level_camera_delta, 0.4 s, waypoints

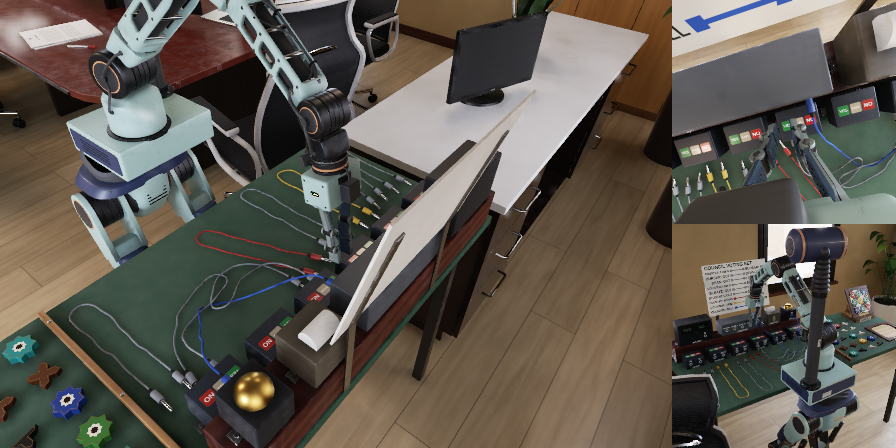R 31 662 661, 13 98 -11, -62 0 -78, 22. Base. Camera 833, 2 67 74, 100 -3 0

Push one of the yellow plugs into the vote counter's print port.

R548548650500506500500 B500500500
